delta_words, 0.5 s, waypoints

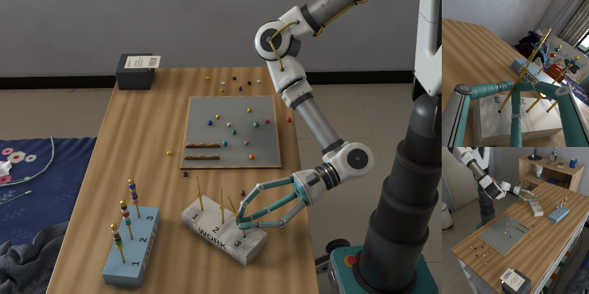R 16 834 690, -89 25 -37, -38 1 92, 2, tips 0 -9 200, 5 4 199, -5 5 198. Base. Camera 1729, -2 66 75, 100 4 0

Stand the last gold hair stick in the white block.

R down 6 away 1 close 2t500508497i495494497m505495498
